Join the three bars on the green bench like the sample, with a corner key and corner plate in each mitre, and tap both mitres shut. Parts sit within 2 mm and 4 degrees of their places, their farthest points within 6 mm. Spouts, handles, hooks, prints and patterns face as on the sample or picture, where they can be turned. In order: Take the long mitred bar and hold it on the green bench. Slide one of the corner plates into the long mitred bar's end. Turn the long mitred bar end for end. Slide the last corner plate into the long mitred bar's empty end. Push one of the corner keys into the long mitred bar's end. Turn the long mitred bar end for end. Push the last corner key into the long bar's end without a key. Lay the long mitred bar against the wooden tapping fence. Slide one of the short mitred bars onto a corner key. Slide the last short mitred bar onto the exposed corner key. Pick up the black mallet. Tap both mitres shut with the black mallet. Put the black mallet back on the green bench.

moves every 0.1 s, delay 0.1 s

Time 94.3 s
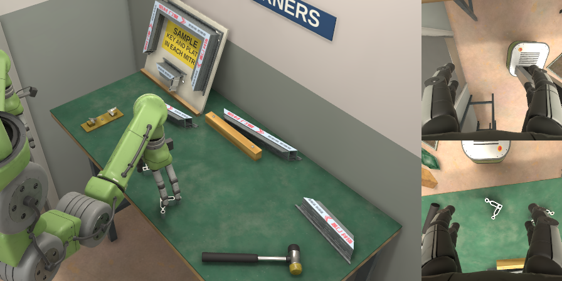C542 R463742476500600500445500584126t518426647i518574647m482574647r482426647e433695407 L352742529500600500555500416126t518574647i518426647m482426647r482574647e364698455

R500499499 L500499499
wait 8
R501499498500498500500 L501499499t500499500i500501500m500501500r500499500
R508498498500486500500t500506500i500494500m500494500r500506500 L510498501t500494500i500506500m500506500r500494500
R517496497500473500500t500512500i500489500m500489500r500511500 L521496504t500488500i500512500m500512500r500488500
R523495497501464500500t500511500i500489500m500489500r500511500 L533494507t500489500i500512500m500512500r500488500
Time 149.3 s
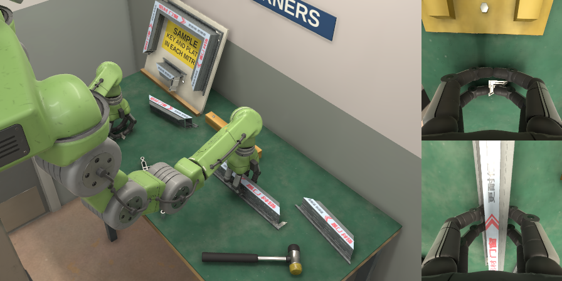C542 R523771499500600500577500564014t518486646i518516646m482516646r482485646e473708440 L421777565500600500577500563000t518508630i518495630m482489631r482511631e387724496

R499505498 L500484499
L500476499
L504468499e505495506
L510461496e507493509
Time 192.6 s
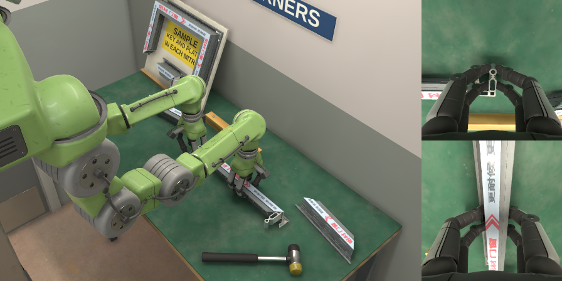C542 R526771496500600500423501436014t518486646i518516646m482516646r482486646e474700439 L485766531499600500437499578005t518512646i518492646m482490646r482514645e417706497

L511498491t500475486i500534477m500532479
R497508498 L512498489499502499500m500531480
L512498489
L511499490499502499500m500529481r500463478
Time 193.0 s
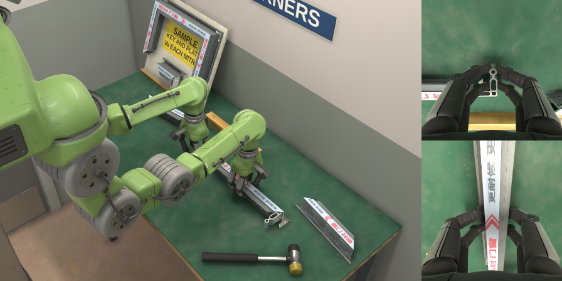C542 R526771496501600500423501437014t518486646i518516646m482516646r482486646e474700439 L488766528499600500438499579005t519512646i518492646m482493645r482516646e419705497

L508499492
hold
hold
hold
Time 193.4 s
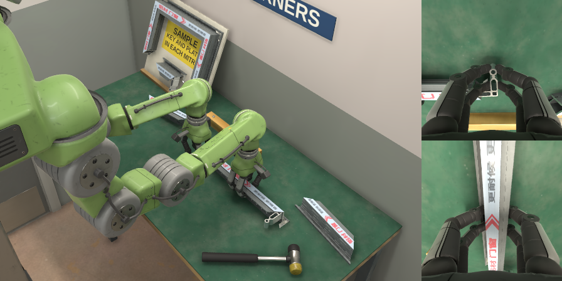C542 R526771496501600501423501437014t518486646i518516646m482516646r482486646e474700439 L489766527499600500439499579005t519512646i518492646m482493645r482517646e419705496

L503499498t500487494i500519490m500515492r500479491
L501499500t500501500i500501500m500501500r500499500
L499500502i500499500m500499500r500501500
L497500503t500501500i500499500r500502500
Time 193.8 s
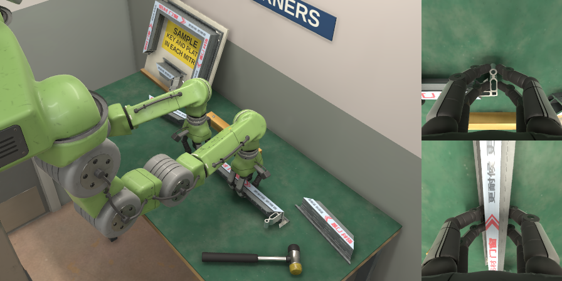C542 R526771496500600501423501437014t518486646i518516646m482516646r482486646e474700439 L489766527500600500439500580008t519515646i518490647m482491646r482518647e419705497

L497500503500501500500t500501500i500498500m500499499r500502500
Lt500502500m500499499r500503500
Lt500509500i500487499m500489499r500508500
L499498501t500508500i500488500m500486500r500506500
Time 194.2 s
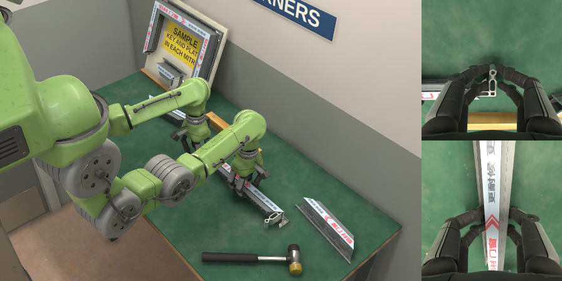C542 R526771496500600501423501437014t518486646i518516646m482516646r482486646e474700439 L489766528500600500440500580012t519516646i518488647m482488646r482520646e418705497

L498490502500501500500m500487500r500503500
L498483505500504500500m500494501
L500486510500519500500i500498500m500499501
L503494514500535500500
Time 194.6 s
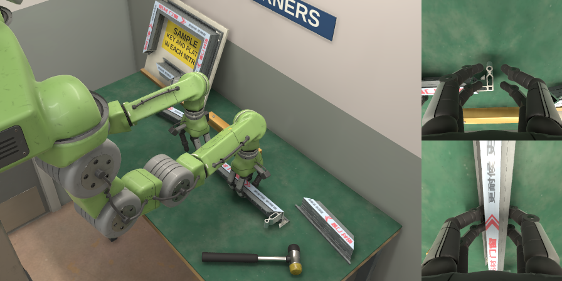C542 R526771496500600501423501437014t518486646i518516646m482516646r482486646e474700439 L488761530500600500450500587030t519523646i518477647m482475646r482525646e419704498

L506498516500544500500
L506499516500545500500
L506500516500546500500
L506500516501546500500
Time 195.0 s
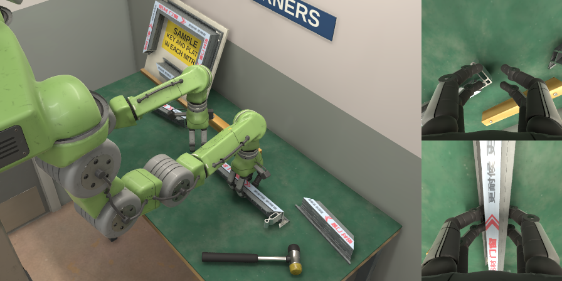C542 R526771496500600501423501437014t518486646i518516646m482516646r482486646e474700439 L490761537500600500505500600031t519523646i518476647m482476647r482524646e421703501

L506500516501545500500
L505501515500544500500
L505506511500536500500
L504511507500526500500
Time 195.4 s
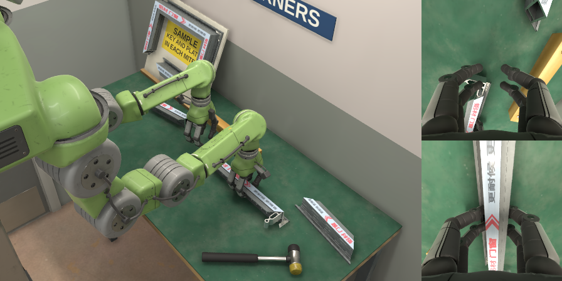C542 R526771496500600501423501437014t518486646i518516646m482516646r482486646e474700439 L493761543500600500565500576031t519523646i518476647m482476647r482524646e426702505

L503514502501514500500
L504514498
L506509493
L508502490500500499500
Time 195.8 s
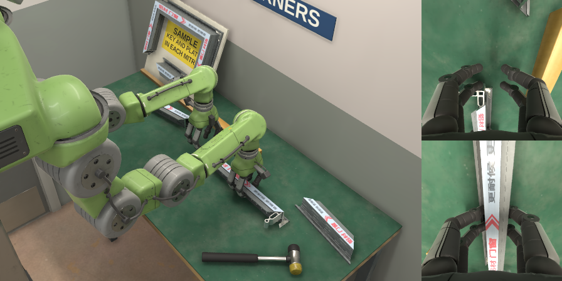C542 R526771496500600501423501437014t518486646i518516646m482516646r482486646e474700439 L495767544499600500577500563031t519523646i518476647m482476647r482524646e427703506

L509500488
L512500486m500502500
L514500485m500503500
L514500484m500505499
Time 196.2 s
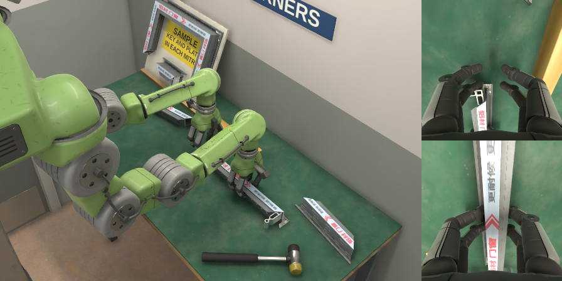C542 R526771496501600500423501437014t518486646i518516646m482516646r482486646e474700439 L497767541499600501578500562031t519523646i518476647m482472647r482524646e429702505

L513501484m500505499
L512501486m500505499
L509500489m500505500
hold
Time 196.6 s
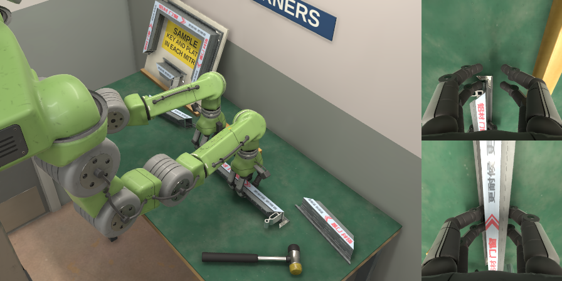C542 R526771496501600500423501437014t518486646i518516646m482516646r482486646e474700439 L500767536499600501578500562031t519523646i518476647m482475646r482524646e431701504

hold
hold
L499499501
L494495506m500505499
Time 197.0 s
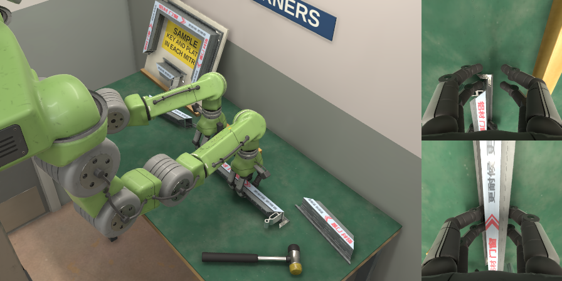C542 R526771496500600501423501437014t518486646i518516646m482516646r482486646e474700439 L500767536500600500578500562031t519523646i518476647m482476647r482524646e431701503

L491484504e492505500
L489474498m500499500
L490474495m500497500
L492479495
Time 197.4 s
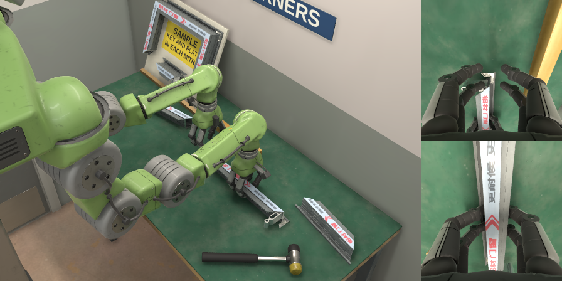C542 R526771496500600501423501437014t518486646i518516646m482516646r482486646e474700439 L497759536501600501578499563031t519523646i518476647m482479646r482524646e428703503

L496488497
hold
hold
hold
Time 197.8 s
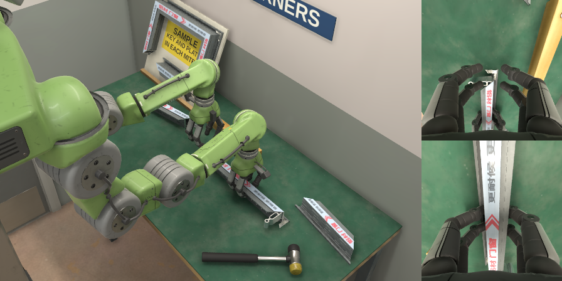C542 R526771496500600501423501437014t518486646i518516646m482516646r482486646e474700439 L496755535500600501577499563031t519523646i518476647m482477646r482524646e426702502

L494500510500499500500t500504500i500497500m500496500r500503500
L487499521500497500500t500509500i500492500m500491500r500508500
L480499532500496500500r500507500
L475500539500495500500
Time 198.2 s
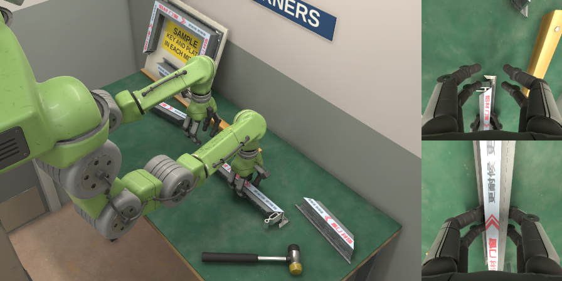C542 R526771496500600501423501437014t518486646i518516646m482516646r482486646e474700439 L492755541500600500576500565041t519529646i518472647m482471646r482529647e425702504

L472501543500495500500
L472500544500495500500
L472499544500495500500
L472499544501494501500
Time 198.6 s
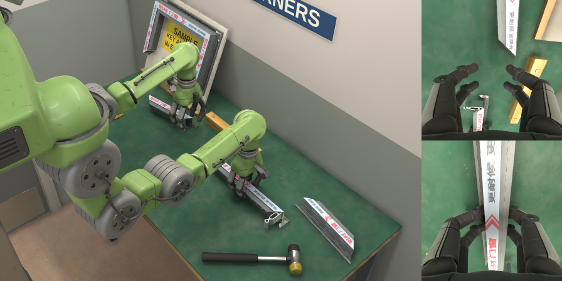C542 R526771496500600501423501437014t518486646i518516646m482516646r482486646e474700439 L480755560500600500571500571048t519532646i518468647m482468646r482532647e421702511

L473500542501494501500
L476500538500495500500
L481499530500497500500
L487499521501498500500
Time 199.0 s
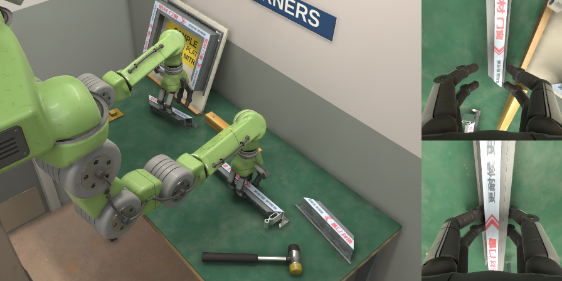C542 R526771496500600501423501437014t518486646i518516646m482516646r482486646e474700439 L469755577500600499565500576048t519532646i518468647m482468646r482532647e418700520

L494500510
L498500502
hold
hold
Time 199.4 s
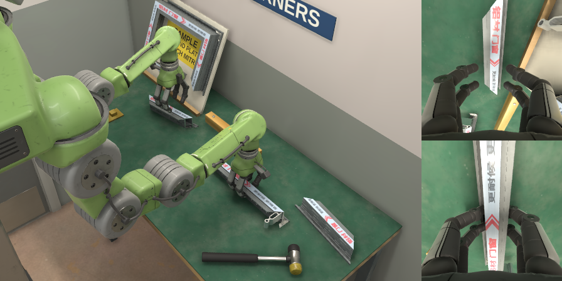C542 R526771496500600501423501437014t518486646i518516646m482516646r482486646e474700439 L467755582500600500564500577048t519532646i518468647m482468646r482532647e417699523

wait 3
L500500498
hold
hold
L501500500
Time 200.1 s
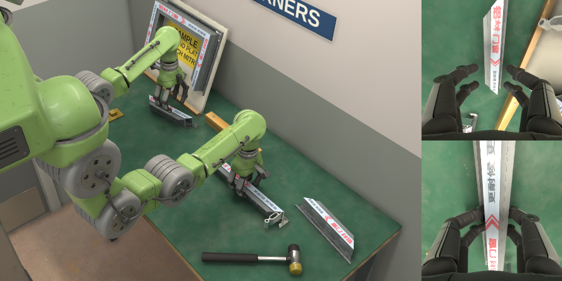C542 R526771496500600501423501437014t518486646i518516646m482516646r482486646e474700439 L467755581500600501564500577048t519532646i518468647m482468646r482532647e417699523

hold
L500506500500499500500
L499515501
L498522502499499500500
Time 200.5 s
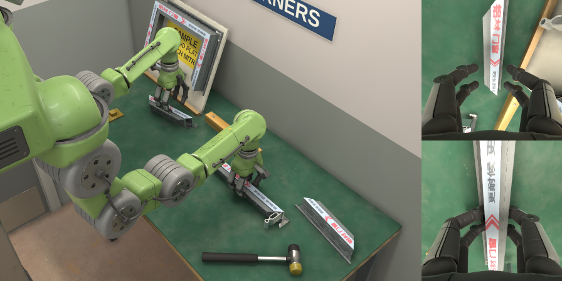C542 R526771496500600501423501437014t518486646i518516646m482516646r482486646e474700439 L467758581500600500563500578048t519532646i518468647m482468646r482532647e417700523

L499525501
L500523501
L501517500
L502510502501500500500t500496500i500505500m500504500r500495500
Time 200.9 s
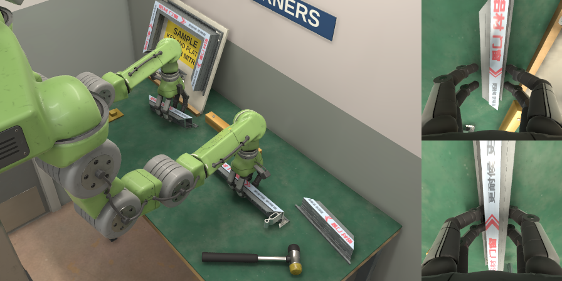C542 R526771496500600501423501437014t518486646i518516646m482516646r482486646e474700439 L467767582500600499563501578048t519532646i518468647m482468646r482532647e417701524

L502508502
L502505502t500496500i500505500m500504500r500495500
L502502501t500496500i500505500m500504500r500495500
Lt500496500i500505500m500504500r500495500
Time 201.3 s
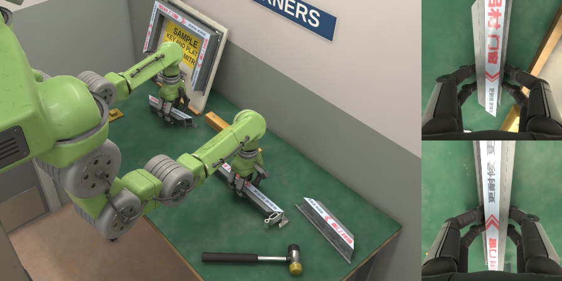C542 R526771496500600501423501437014t518486646i518516646m482516646r482486646e474700439 L468770583500600500563500578038t519528646i518474647m482472646r482526646e418701525

Lt500496500i500505500m500504500r500495500
Lt500496500i500505500m500504500r500495500
Lt500496500i500505500m500504500r500495500
Lt500496500i500505500m500504500r500495500
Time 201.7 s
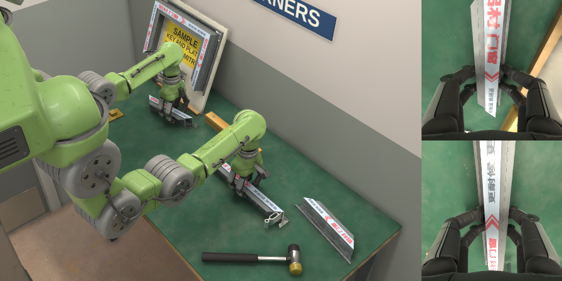C542 R526771496500600501423501437014t518486646i518516646m482516646r482486646e474700439 L468770583500600500563500578028t519523646i518479647m482476646r482521647e418701525

Lt500496500i500505500m500504500r500495500
Lt500496500i500505500m500504500r500495500
Lt500496501i500502500m500504501r500498500
Lt500496501i500500499m500504501r500501500
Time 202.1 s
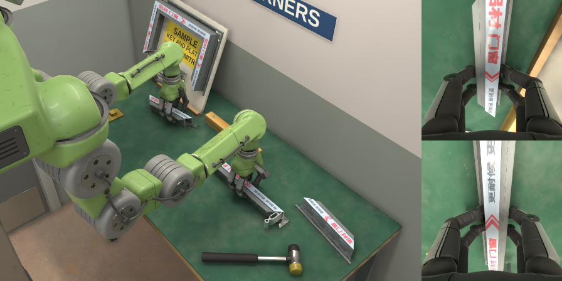C542 R526771496500600501423501437014t518486646i518516646m482516646r482486646e474700439 L468770583500600500563500578019t519518646i518483647m482481646r482517647e418701525

R497502498 L500493499t500501500i500500499m500505500
R497493498 L500482499t500495498i500509497m500507497r500491497
R498481498 L498472499t500484493i500524490m500521490r500476490
R499468499 L495466496t500475487i500535481m500532482r500464480
